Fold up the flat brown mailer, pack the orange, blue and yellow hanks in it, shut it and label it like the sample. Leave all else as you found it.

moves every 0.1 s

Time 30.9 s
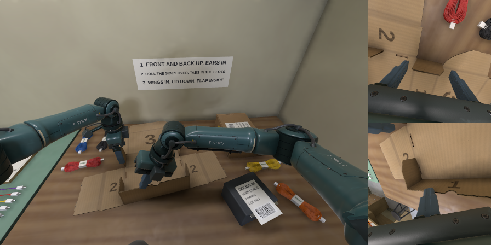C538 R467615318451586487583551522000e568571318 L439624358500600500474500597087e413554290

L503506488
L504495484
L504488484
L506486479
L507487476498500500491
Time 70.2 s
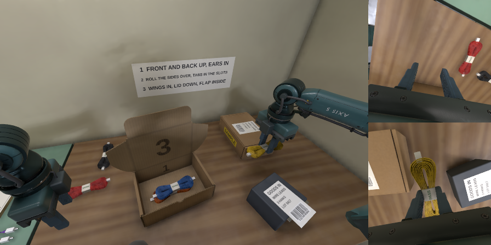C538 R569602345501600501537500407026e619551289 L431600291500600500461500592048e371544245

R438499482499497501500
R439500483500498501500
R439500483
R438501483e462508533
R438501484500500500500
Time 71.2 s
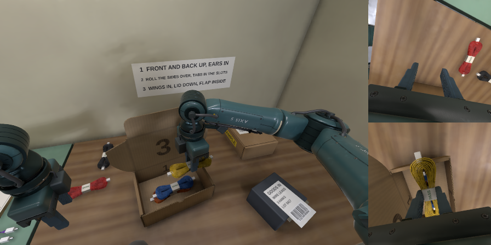C538 R503603327500600500539500408026e576562319 L431600291500600500461500592048e371544245

R456532488
R474540493
R489541497
R498536499 L500500500
R500527499501500500522
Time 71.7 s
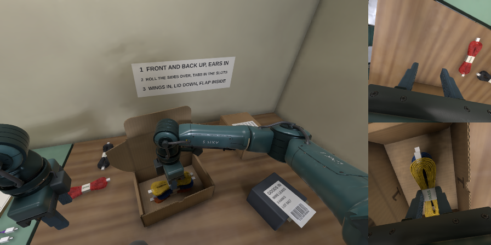C538 R490622324500600499539499408026e565571318 L431600291500600500461500592048e371544245

R501514500
R501505500
hold
R500498500
R500489500
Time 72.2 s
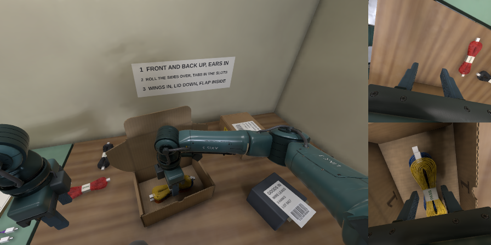C538 R490626324500600500539500408048e565572318 L431600291500600500461500592048e371544245

R500477501
R500466501
R500459499
R503456492
R507459485e505471507
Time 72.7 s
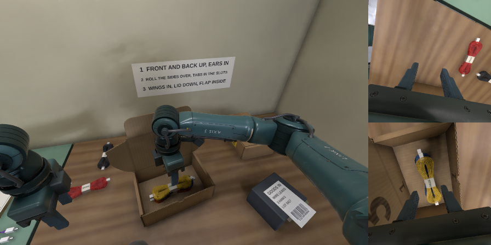C538 R491608322500600501539501408048e565564321 L431600291500600500461500592048e371544245

R510471478e508475505
R510483477e508484502
R507494484e504493500
Re501496500
R500500500499500500500
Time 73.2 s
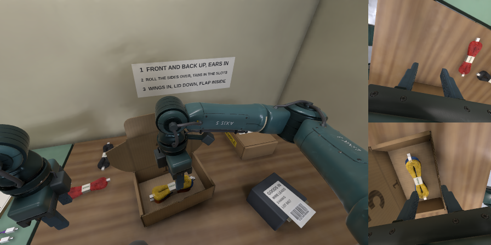C538 R494599314500600501539501408048e568557322 L431601291500600500461500592048e371544245

hold
R500500500 B500499500
B498496503
B495490507
B491482513
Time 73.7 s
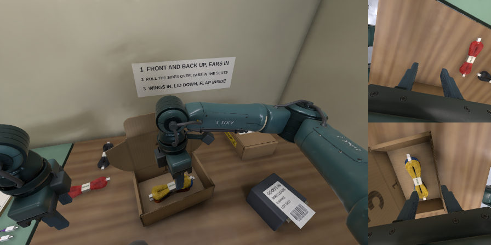C538 R495599314500600500539500408048e569557322 L431601290500600500461500592048e371544245

B488475517
B485471521
B484467523
L500500500 B483466525
B484466524
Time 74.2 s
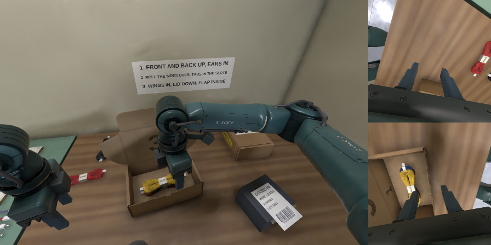C538 R494599314500600500539500408048e568557322 L431601291500600500461500592048e371544245

B485468523
B487472520
B489478516
B492484511
B496492506
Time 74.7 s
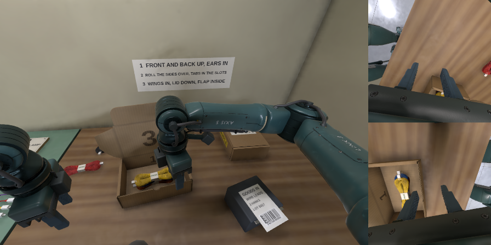C538 R494599314500600500539500408048e568557322 L431601291500600500461500592048e371544245

hold
hold
hold
hold
hold
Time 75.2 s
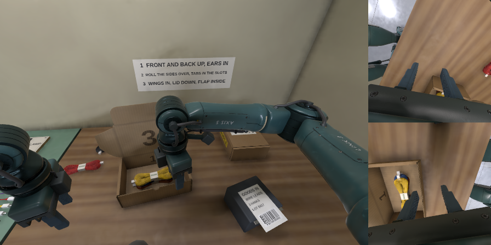C538 R494599314500600500539500408048e568557322 L431601291500600500461500592048e371544245

hold
R504494510499501502497 L499494510501501497497
R508488520498502505494 L499487521502502495494
R511482530497503508500 L499481531502503492500
R514478537496504510494 L499477538503504490494
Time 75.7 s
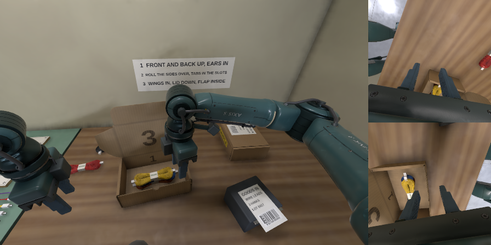C538 R497595321494600497537500407042e574555321 L431596298507600502463501593042e371543246

R517473544495505511500 L498472545504504488500
R518471547495505512495 L498470549504504488495
R519469550495505513500 L497469552504505487500
R519470550495505513495 L497469552504505487495
R518471550496505513500 L497471552504504487500e515493525
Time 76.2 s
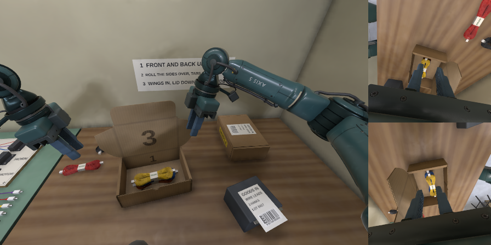C538 R507579346471595490529498404026e585551317 L430580324530595506472503596026e376541257

R515476548496505512500 L498477550504504488500e518495528
R504494542497504507500 L498495543503503493500
R494512534 L499513535
R490522519 L500522522
R492520507501500500500 L503520510501499500500
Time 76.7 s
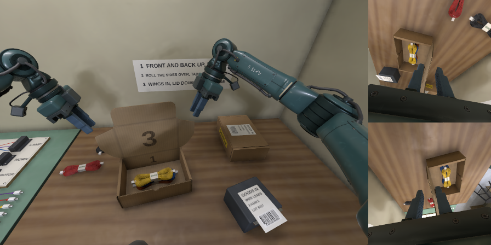C538 R509579366460591487524497403026e580551319 L430580344541591507477503597026e386543269

R496512500 L503512502
R498504499
hold
hold
R496511498500500500492 L505511500500500500492
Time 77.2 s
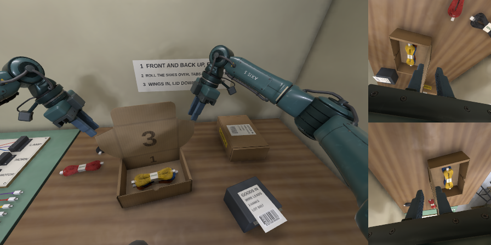C538 R507582366459591488524498403026e579553320 L430583345542591508476502597026e386544270

R491522496501500500483 L510522501500500500483
R489526496 L512526502
R491521496500502500500 L510521501500498500500
R495513494500513500500 L507512497501487501500
R498504491501525499500 L505504493500475501500
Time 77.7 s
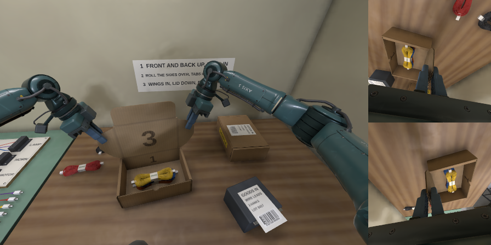C538 R503592364459591491517498401008e580558318 L435593345540591511469502595008e385549269

R500500488501536499500 L506499490500464501500
R498499486500542499500 L508499489500458500500
R496500486500545499500 L511499490500455500500
R492499486501546499497e499505500 L513499491500454500497e499488500
R490499488501546499500 L515499494500454500500e507491511
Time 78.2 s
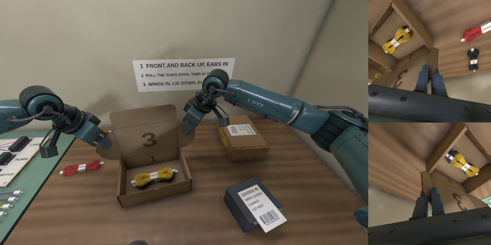C538 R502592357466591521446499416006e588559315 L440593340521591535413501549008e380545263

R488499490501549499503 L516500496499452501500e515497521
R489499493501544500500 L514499498499456500505e520498525
R492500495500525500500 L508500500500474499500e514498516
R497500498
L500500500
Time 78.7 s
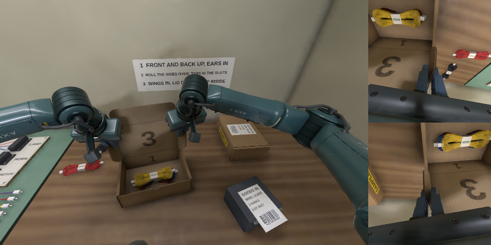C538 R498591354483591537409500459008e579559319 L445592339498591541400500494008e386543271

hold
R500500500500500500500 L500500500500500500500
R496500499500513500500 L504500501500487500500
R489500498501535499500 L512500503499465501500
R486500497501541499500 L515500503499459501500
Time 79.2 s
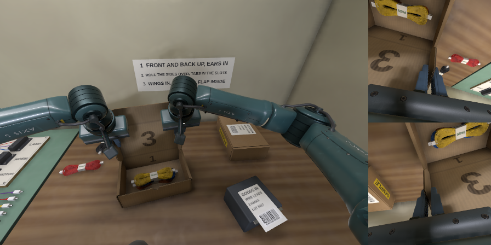C538 R495591353496591540401501488008e573559321 L448592340485592537407500464009e391543275

R491500498501526500500 L510500502500475501500
R500500500500499500506 L500500499501502500505
R509499501499471501500 L492499496500529499500
R515496502499455501514 L486496495500545499517
R518492503499450501500 L483491495500550499500
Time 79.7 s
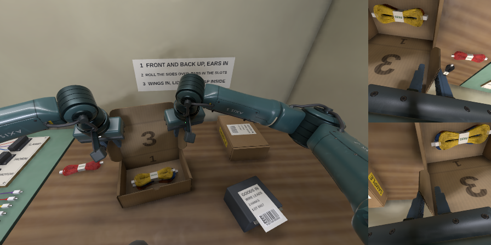C538 R498590353482591537410500457026e577559319 L445591338499591540400500496026e388543272

R518486503499453501517 L482485494501547499517
R518476502500462502500e519496492 L483477493501537499500e479492472
R514467500500470502465e520487493 L483474492499522495513
R503462496499472504500 L482480492494499485500
R488456496499471506500 L481489492489482476508
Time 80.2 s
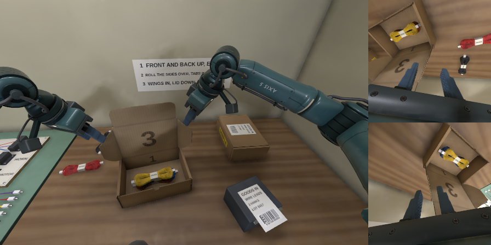C538 R503574353460590518454497412027e590553315 L435581334527590533406517531052e376541257

R474454496500467509500 L480494493486475473500
R465457499502465511500 L481495495486475473508
R458464502503465513500 L484496497486475472500
R456475504503469512500 L487499499485475473500
R460484508503475511500 L489503502482477474500
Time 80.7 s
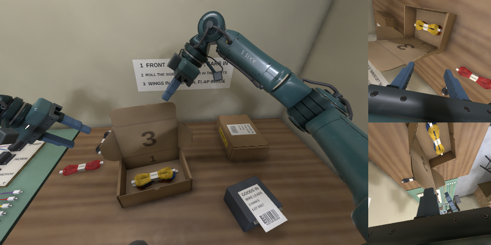C538 R484555353440580490512497401000e574549322 L427579333556578529425562478064e372546247

R469493512503482508500 L493507506478479475500
R483503515502491504500 L497510510476481476500
R493508514 L500512512475483476503
L501514513474483475500
L503514515477484478500
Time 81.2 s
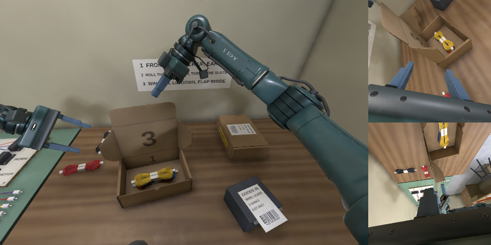C538 R477556359438577485524500403000e562548324 L426585338579558520471564429067e374553251

R500500500 L507515518482487483500
L510514520489492489500
L511512519495496495500
L510507514
L505503506500500500500
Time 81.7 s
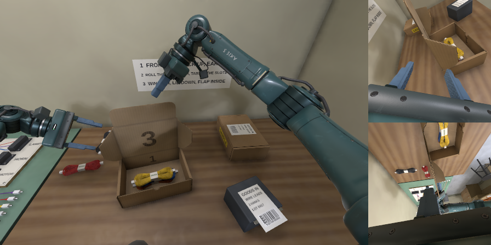C538 R477556359438577485524500403000e563548324 L431590347584550521487556418067e380559260

hold
L499500500
L500500500
R501502499
R501508495500499500500
R501512493
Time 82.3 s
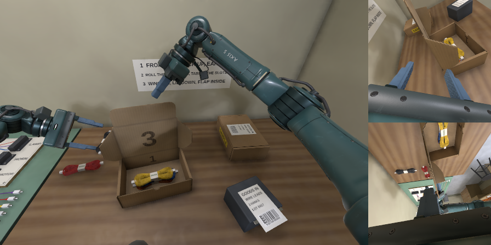C538 R477558358438577485524500403000e563549324 L431590347584550521487556418067e381559261

R501512496
R501509496
R503505489
R504508481
R506513477
